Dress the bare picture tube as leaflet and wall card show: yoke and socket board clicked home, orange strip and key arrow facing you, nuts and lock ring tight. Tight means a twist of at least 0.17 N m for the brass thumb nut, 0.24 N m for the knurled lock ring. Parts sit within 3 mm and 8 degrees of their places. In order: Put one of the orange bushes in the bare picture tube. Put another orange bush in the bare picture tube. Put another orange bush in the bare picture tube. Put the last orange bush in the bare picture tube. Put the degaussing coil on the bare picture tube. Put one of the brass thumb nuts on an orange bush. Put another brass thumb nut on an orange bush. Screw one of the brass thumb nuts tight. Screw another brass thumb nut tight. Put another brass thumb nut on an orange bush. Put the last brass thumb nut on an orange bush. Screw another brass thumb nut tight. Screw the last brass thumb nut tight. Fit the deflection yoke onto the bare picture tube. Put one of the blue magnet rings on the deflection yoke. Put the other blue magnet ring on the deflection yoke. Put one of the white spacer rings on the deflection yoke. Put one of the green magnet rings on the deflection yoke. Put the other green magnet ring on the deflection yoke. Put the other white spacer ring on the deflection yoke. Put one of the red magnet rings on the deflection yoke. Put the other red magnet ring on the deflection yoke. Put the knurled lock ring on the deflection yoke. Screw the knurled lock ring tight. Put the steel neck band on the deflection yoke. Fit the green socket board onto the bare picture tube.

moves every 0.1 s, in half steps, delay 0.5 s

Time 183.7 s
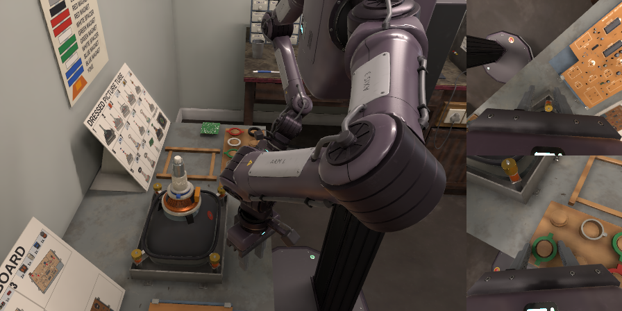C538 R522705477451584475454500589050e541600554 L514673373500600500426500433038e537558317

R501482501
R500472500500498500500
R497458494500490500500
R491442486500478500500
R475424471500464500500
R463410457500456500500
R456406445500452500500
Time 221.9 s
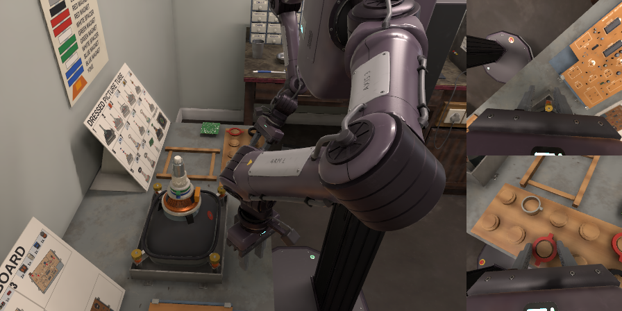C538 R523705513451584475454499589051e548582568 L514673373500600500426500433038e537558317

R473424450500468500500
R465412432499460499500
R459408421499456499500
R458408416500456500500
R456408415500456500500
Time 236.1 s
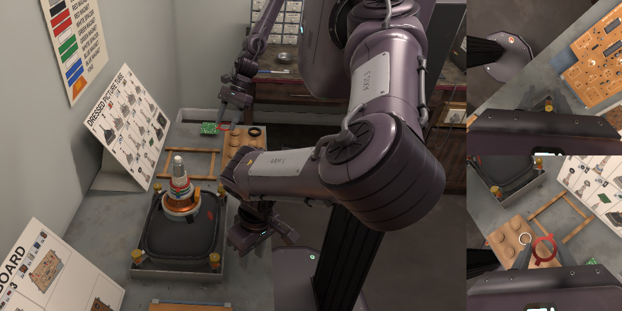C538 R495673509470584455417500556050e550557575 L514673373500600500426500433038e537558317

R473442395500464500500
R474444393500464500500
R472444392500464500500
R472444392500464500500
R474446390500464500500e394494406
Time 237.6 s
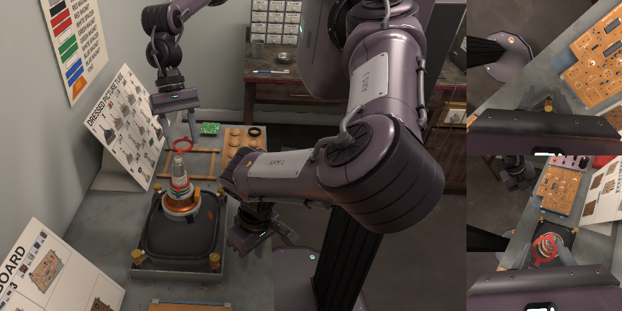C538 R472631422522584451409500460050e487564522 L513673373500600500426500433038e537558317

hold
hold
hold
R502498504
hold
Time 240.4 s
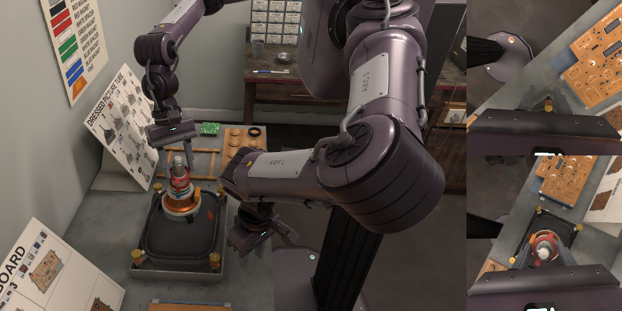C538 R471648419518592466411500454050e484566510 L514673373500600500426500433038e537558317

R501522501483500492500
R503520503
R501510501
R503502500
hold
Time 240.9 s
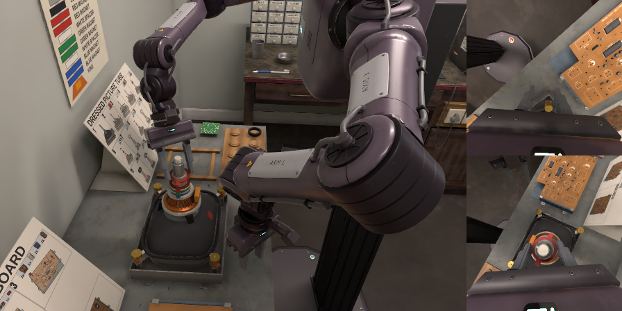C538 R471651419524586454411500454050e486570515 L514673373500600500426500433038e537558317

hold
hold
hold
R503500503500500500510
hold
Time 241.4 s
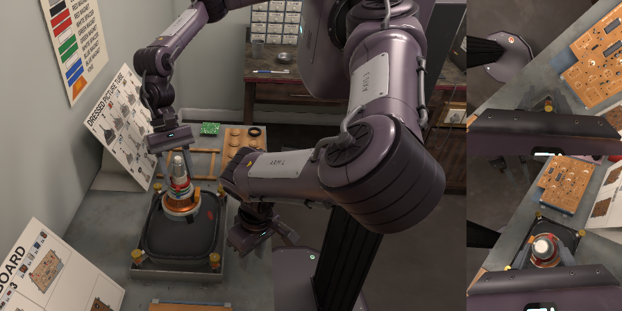C538 R470654419525584452411500454050e487572515 L514673373500600500426500433038e537558317

hold
hold
hold
hold
hold
hold
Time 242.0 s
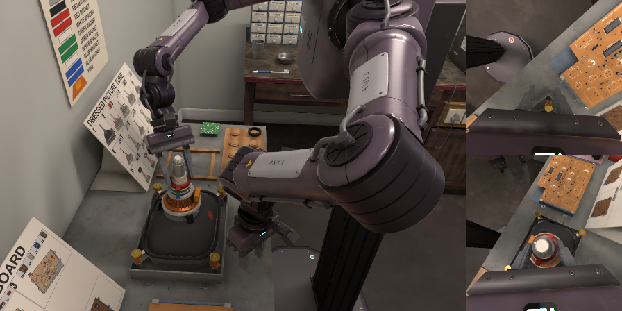C538 R470654419525584452411500454056e487572515 L514673373500600500426500433038e537558317

R496496513
R488492527
R478488550
R474486569500502500508
R490496578503506503500
R513510583507512504500
R536524596510516504500
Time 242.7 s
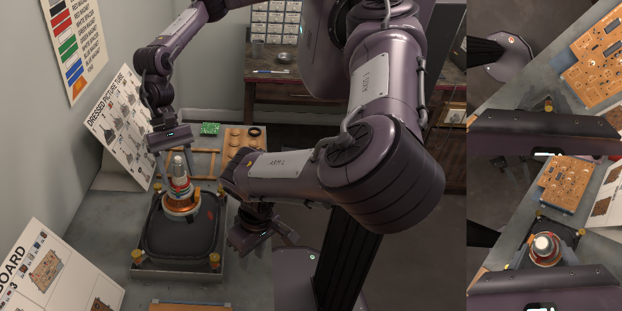C538 R470654421525584452411500454060e487572516 L514673373500600500426500433038e537558317

R550532610511520505500
R557538614514522505500
R560538614516520504500
R562540613516520504500
R560540611516520504500
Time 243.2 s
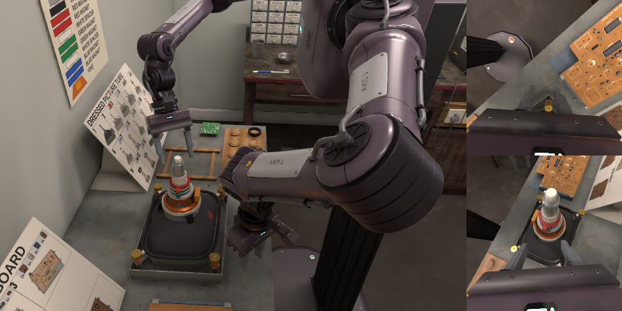C538 R469655443519587455408500462068e493570535 L513673373500600500426500433038e537558317

R562542610514520502500
R562542610514522502500
R563542611516522501500
R563542611516520501500
R563542608516520501500
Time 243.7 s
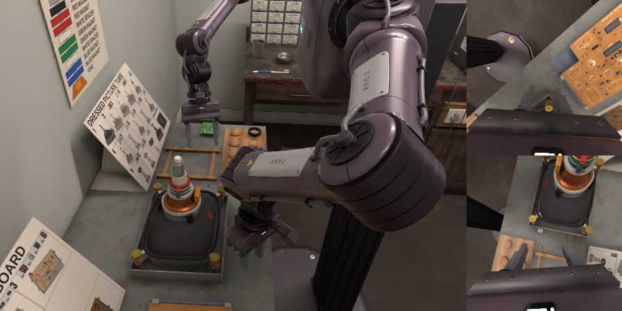C538 R485666475507594465402500481068e513569558 L514673373500600500426500433038e537558317

R562544610516522501500
R562544610516522498500
R563544608516520498500
R561546607516520498500
R560546606516520498500
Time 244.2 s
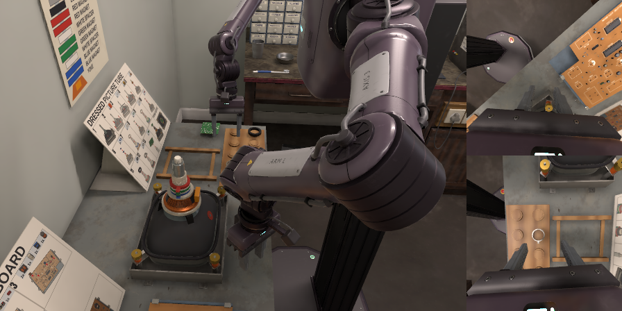C538 R502678506500598478400500501068e535564571 L514673373500600500426500433038e537558317

R554542597514518497500
R547536582513516498500
R532524557508512500500
R521514533504508498500
R509506514
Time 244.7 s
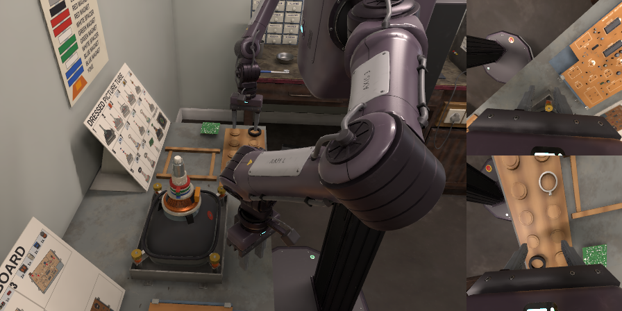C538 R517689533499600492402500520068e546560574 L514673373500600500426500433038e537558317

hold
hold
hold
hold
hold
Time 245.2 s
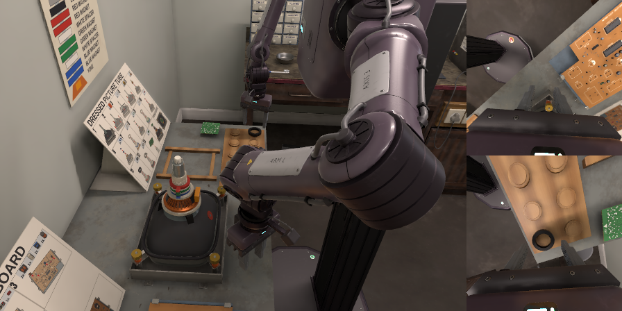C538 R527697550500600500405500531068e549559575 L514673373500600500426500433038e537558317

R501500496
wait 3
R503506500
R504514498
R504522498
R501526499
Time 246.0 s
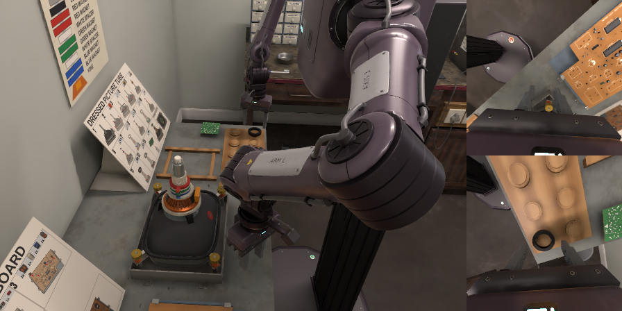C538 R526697549500600500405500531068e549559575 L514673373500600500426500433038e537558317

R500524500e479518494
R503520500
R500510500501500501500
hold
hold
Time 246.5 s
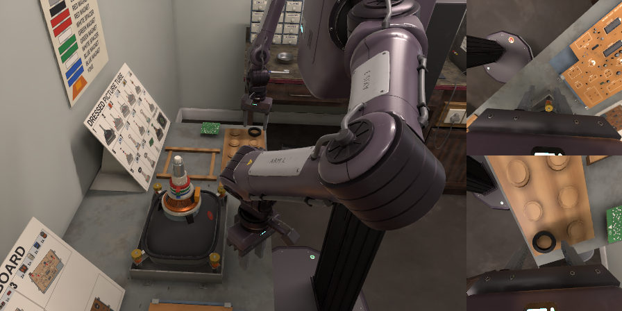C538 R527701549500600500405500531068e546563574 L514673373500600500426500433038e537558317

R503500500500500500476
hold
hold
R500498500
hold
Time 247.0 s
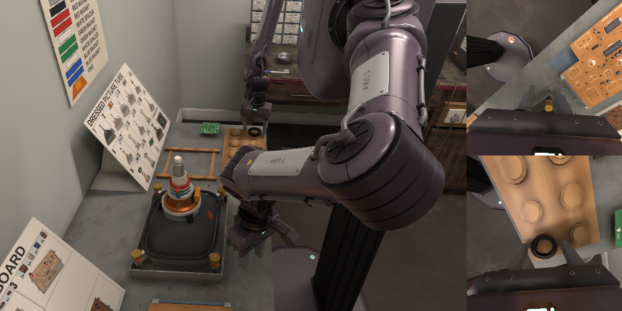C538 R527705549500600500405500531068e544565573 L514673373500600500426500433038e537558317

hold
hold
hold
hold
hold
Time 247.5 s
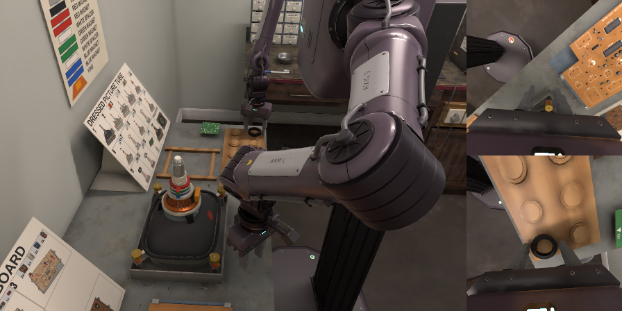C538 R527705549500600500405500531053e544565573 L514673373500600500426500433038e537558317

R501496499
R501490499
R503482500
R501474496
R492462479500496500500
R484452458500490500500
R472444433500486500500
R465436412500484500500
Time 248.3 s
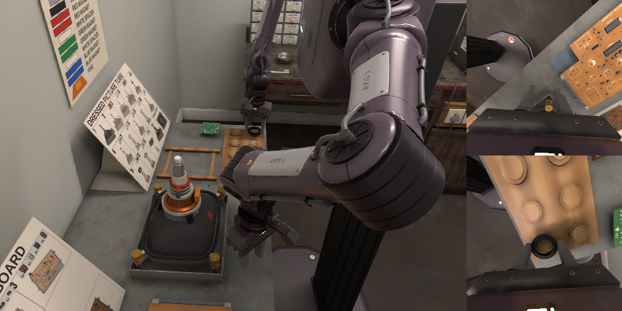C538 R527703549500600500405500531052e545563574 L514673373500600500426500433038e537558317

R459432404500482500500
R457432400500482500500
R458434398501482499500
R458436398501482499490e420526474
R457438397500482500500e404524462
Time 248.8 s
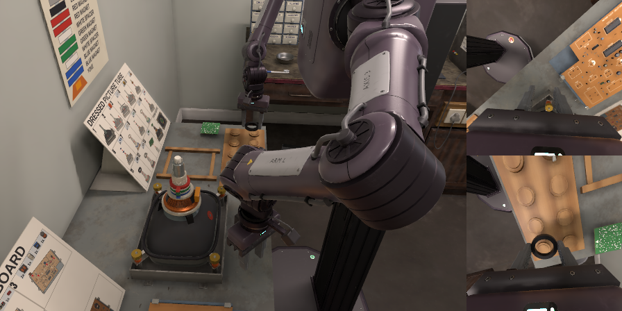C538 R521689535499600500402499522052e547559575 L514673373500600500426500433038e537558317

R457440397500482500500
R457440397500482500500
R457438397500482500500
R457440394501482499500e381482408
R457442394501482499500e379446392
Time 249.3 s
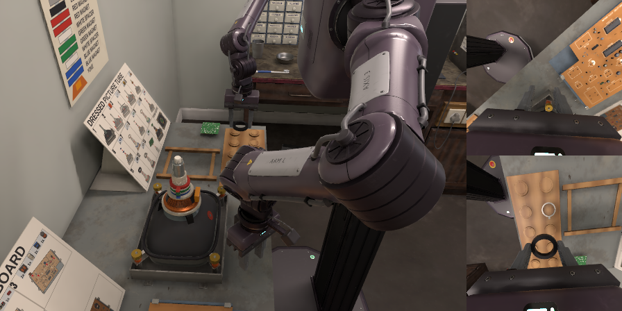C538 R508671507499600500400499504052e530565569 L513673373500600500426500433038e537558317

R456442395500482500500e397420387
R458442395500482500500e419410388
R458444395500482500500e441414384
R457446394500482500500e460432388
R455448392497482500500e475440395
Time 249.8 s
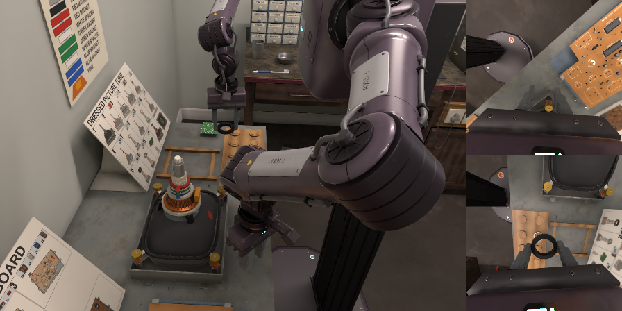C538 R495654478500600501401500487052e499562547 L514673373500600500426500433038e537558317

R454450394497482500500e487448397
R454456397499482501500
R457464400499484501500e502474398
R465476412500486500500e510472405
R472490433499488501500e512484423
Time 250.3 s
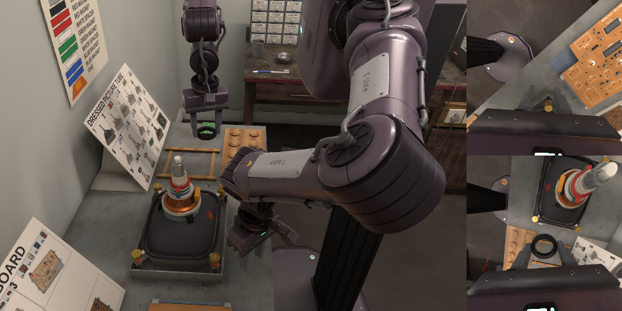C538 R483639448500600501405500470052e484541515 L514673373500600500426500433038e537558317

R483504460499492501500
R492512485
R499510499
hold
hold
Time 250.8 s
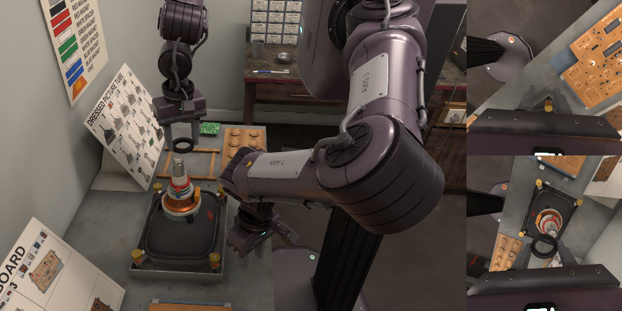C538 R471631422500600501410500456052e485533489 L514673373500600500426500433038e537558317

hold
hold
hold
R503498506
hold
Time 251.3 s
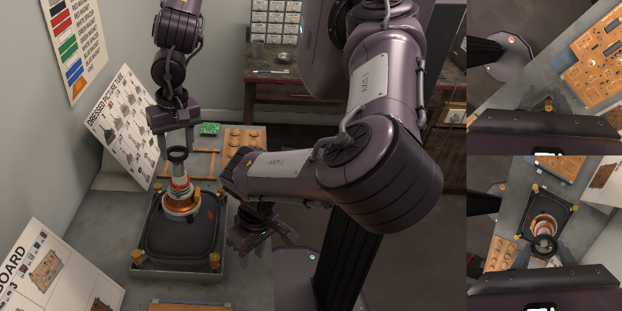C538 R470633420500600500411500455052e485534486 L513673373500600500426500433038e537558317

hold
hold
R502508504496498499500
R500518506491498495500
R500528506489500495500
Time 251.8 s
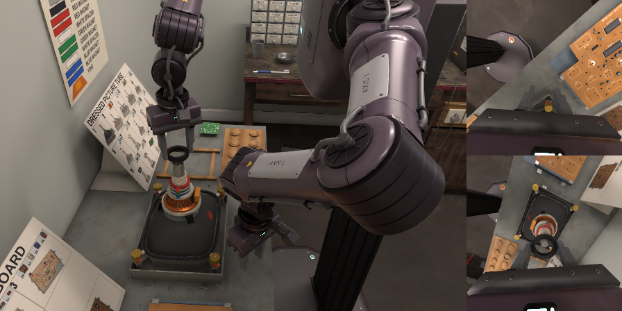C538 R470633420500600500411500455052e485534487 L514673373500600500426500433038e537558317

R500536506489500495500
R502540504490500496500
R500538503491500497500
R503530503494500497500
R503520503496500496500
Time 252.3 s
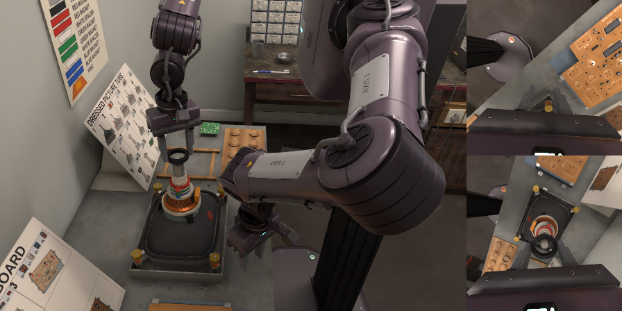C538 R470637420502600495411500454052e484537490 L514673373500600500426500433038e537558317

R503510503
hold
hold
R501500501
R503500500
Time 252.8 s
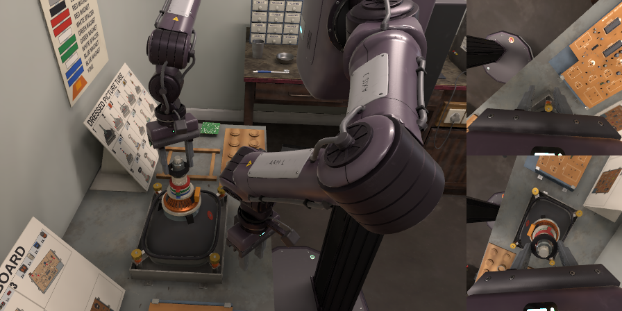C538 R470647421506599488411500454052e483544493 L514673373500600500426500433038e537558317

R506502497
R507502496
R504502498503500503500
R503502500507500507500
R503504500510500507500
R503506500513500507500
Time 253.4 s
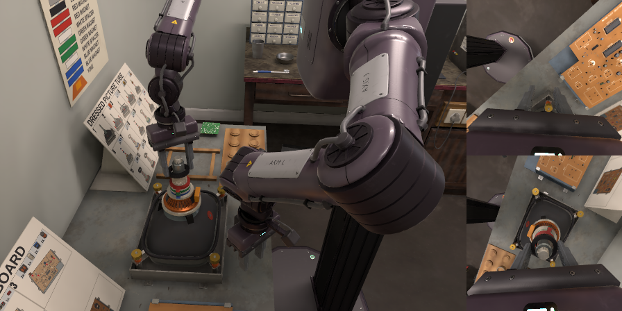C538 R470647420507599488411501454052e483544493 L514673373500600500426500433038e537558317

R503512503511500505500
R502516504507500504500
R502518504503500503500
R502516504
R502510504
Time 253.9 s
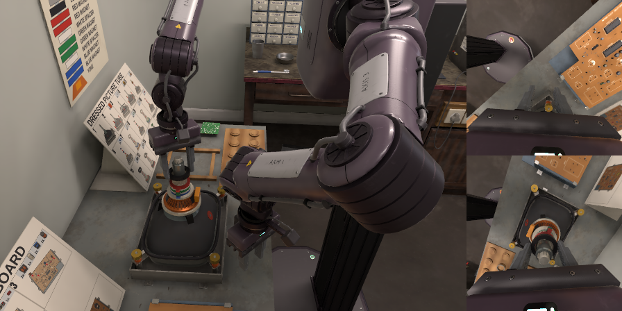C538 R470649420502600496411500454052e484544486 L514673373500600500426500433038e537558317

hold
hold
hold
R501502501500526500500
R501502501500554500500
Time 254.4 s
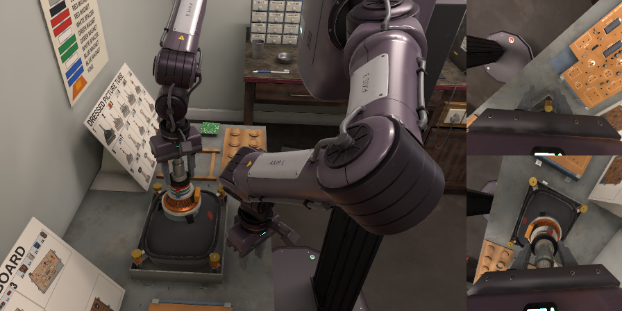C538 R470653420500600500411500454052e484546483 L514673373500600500426500433038e537558317

R501502501500578500500
R501502501500596500500
R503502503500606500500
R503502503500608500500
R503500503500606500500
R503500503499606501500
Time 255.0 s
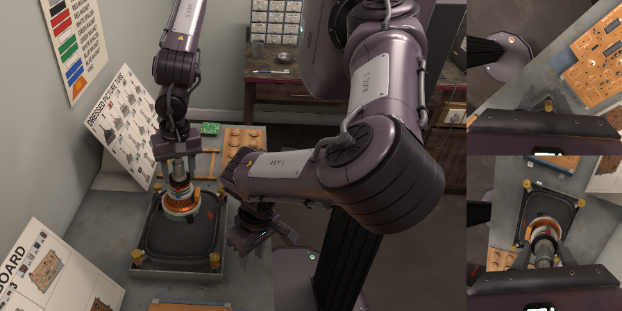C538 R470653420500600500402500480052e484549484 L514673373500600500426500433038e537558317

R503500503500608500500e501514499
R503500503500606500500e501502496
R503500503500606500500e501502499
R503500503500606500500e501500496
R503500503500606500500e501502499
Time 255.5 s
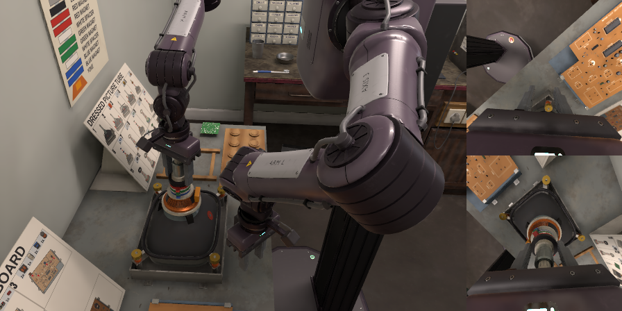C538 R470653420500600500430500571052e484558488 L513673373500600500426500433038e537558317

R503500503500606500500e501500496
R503500503500606500500e501502499
R503500503500606500500e500500492
R504500501500606500500e501498496
R504500501500604500500e501504496
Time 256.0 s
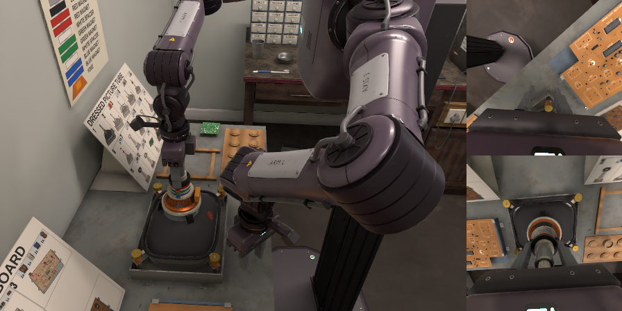C538 R469653420500600500524500597052e484559488 L514673373500600500426500433038e537558317

R504500501500606500500e501500496
R504500501500606500500e501502499
R504500501500604500500e501502499
R503500500500606500500e501502493
R503498500500606500500e501506493
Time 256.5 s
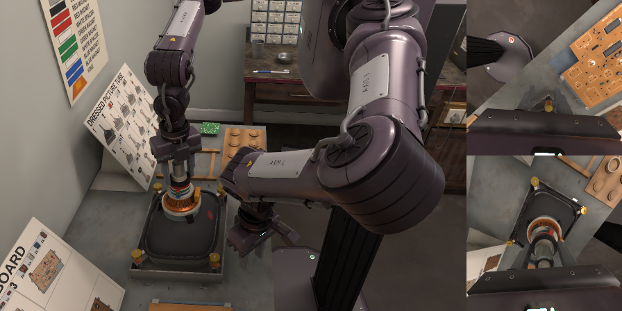C538 R470653420500600500595500531052e484558488 L513673373500600500426500433038e537558317

R503498500500602503500
R501498501500584503500
R501498501500564500511e503514497
R501498501500536500500
hold
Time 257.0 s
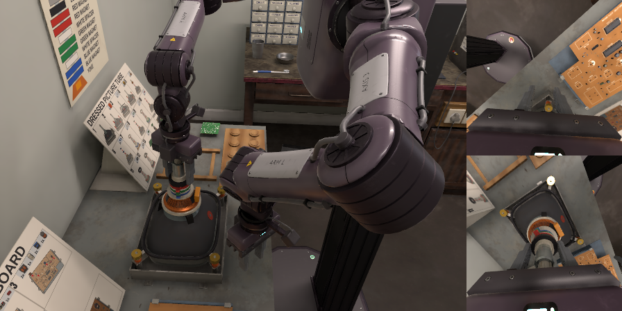C538 R470653420500600500576500435052e484559488 L514673373500600500426500433038e537558317

hold
hold
hold
R503498503500496500500
R503498503500476500500
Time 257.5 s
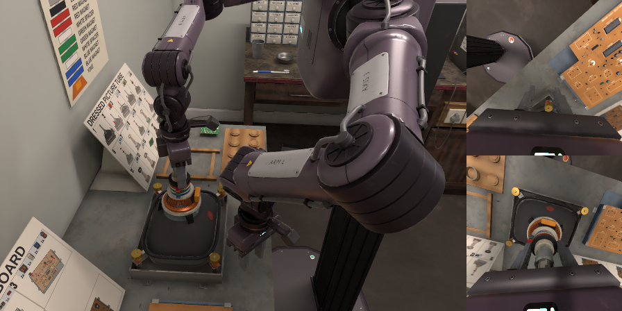C538 R470653420500600500527500404054e484562489 L514673373500600500426500433038e537558317

R503500503500452500500
R503500503500428500500
R502498504500408500500e498474490
R502498504500400500500
R501498501500400500500e501466487
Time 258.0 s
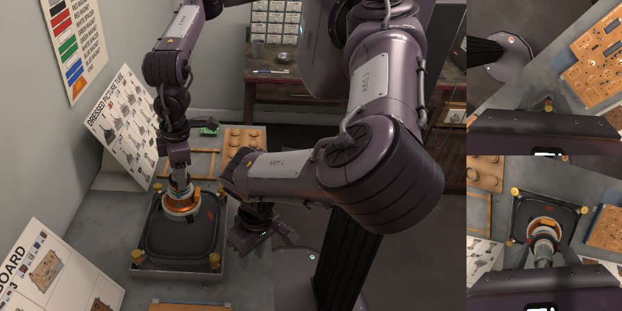C538 R470653420500600500531500405063e484562488 L514673373500600500426500433038e537558317

R501498501500400500500
R501498501500400500500
R503498503500400500500
R502498504500400500500e501466484
R500498503500400500500
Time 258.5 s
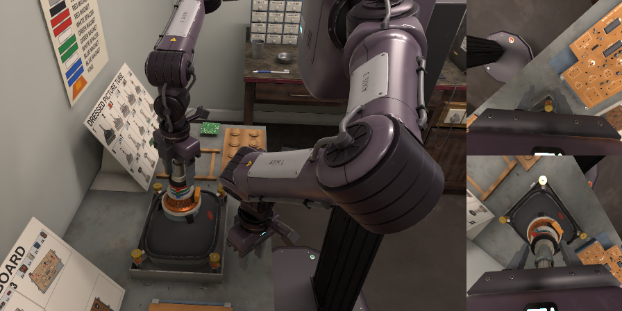C538 R470653420500600500589500455063e484555486 L514673373500600500426500433038e537558317

R501498501500400500500
R501498501500400500500e505484486
R501498501500400500500e501496496
R503498503500400500500e501502496
R503498503500400500500e501502496
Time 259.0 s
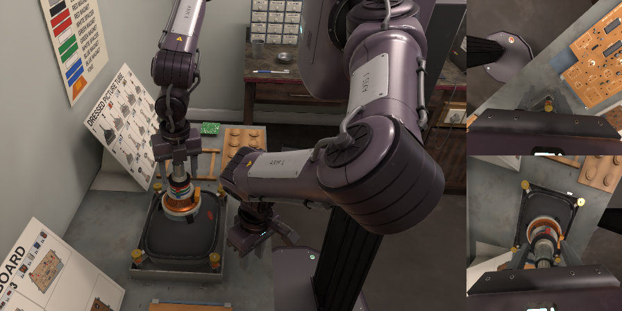C538 R470653420500600501588500548063e484546483 L513673373500600500426500433038e537558317

R501500501500398500500e500506497
R503500500499398499500e499506501
R503498503500400500500e501502496
R503498503500400500500e501502496
R501498501500400500500e501498496
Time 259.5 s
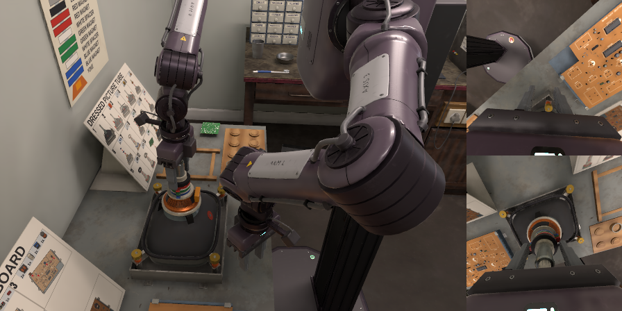C538 R469653420500600501510499599063e485543481 L514673373500600500426500433038e537558317

R501498501500402500500e501498496
R504498501500418500500e500504497
R504500501500440500500
R503500503500468500500
hold
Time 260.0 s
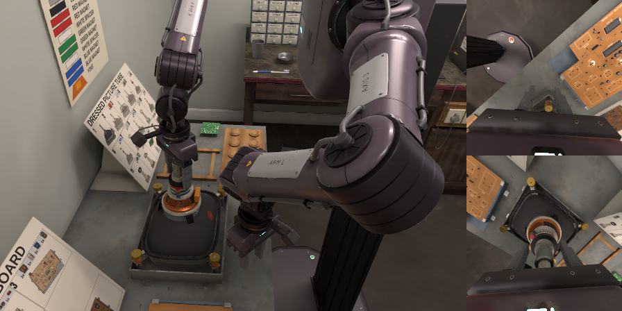C538 R470653420500600500424500565063e485543481 L514673373500600500426500433038e537558317

hold
R503498503500500500485
hold
hold
hold
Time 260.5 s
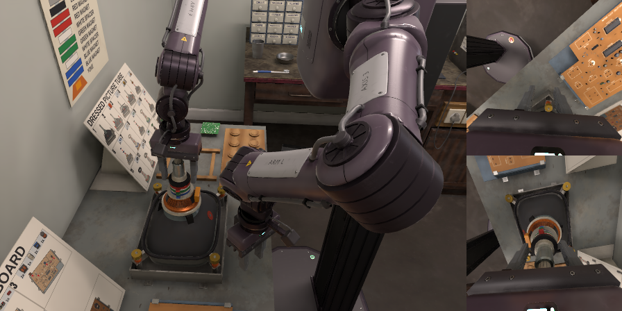C538 R470653420500600500401500513063e485543481 L513673373500600500426500433038e537558317

hold
hold
hold
R501498501500500500495
hold
hold
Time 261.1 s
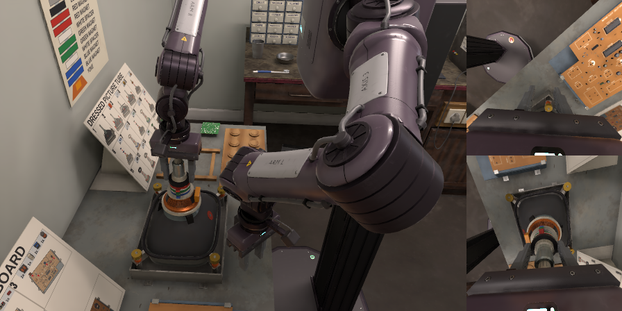C538 R470653420500600501401499513053e485543481 L514673373500600500426500433038e537558317

R501498501499524499500
R501498501499550499500
R501498501499574501500
R501498501499592501500
R501498501499600501500
R503498503500602500500
R503498503500602500500
R503498503499600501500
R503498503499600501500
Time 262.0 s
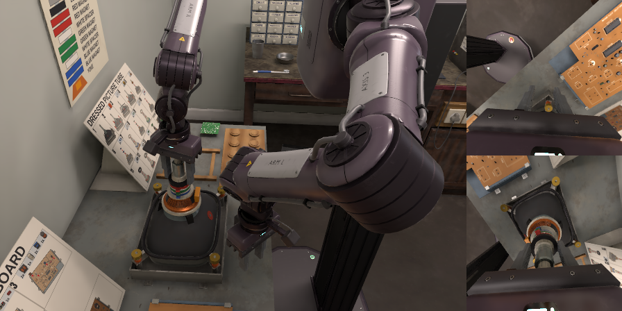C538 R470653420500600501411499546053e484546482 L514673373500600500426500433038e537558317

R503498503500600500500e503526506
R503498503499600499500e500508497
R503498503499600501500
R503498503499600501500e500502500
R503498503499602501500e500492497
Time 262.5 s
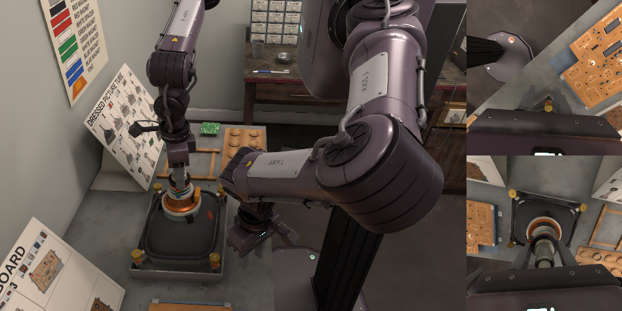C538 R470653420500600501488499599053e484555486 L513673373500600500426500433038e537558317

R503498503499602501500e500498497
R503498503499600501500e500498497
R503496503499600501500
R503496503501600501500e501502493
R503496503500600500500e500494492
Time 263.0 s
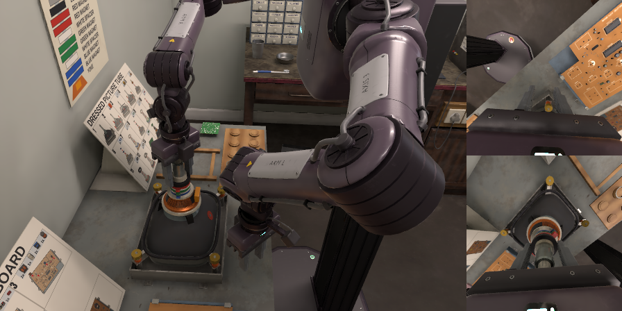C538 R470653420500600500581500559053e484558488 L513673373500600500426500433038e537558317

R503496503499602501500e500498497
R503496503499602501500e500504494
R503496503500598500500e501500496
R503496503500582500500
R503496503500560500510
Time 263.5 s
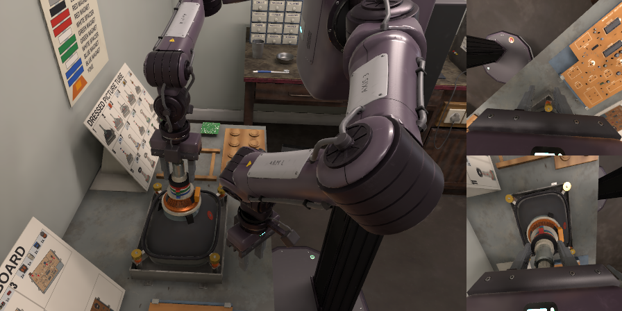C538 R470653420500600501594500467053e484559488 L513673373500600500426500433038e537558317

R503496503500532500500
hold
hold
R501498501500496500500
R501500501500476500500
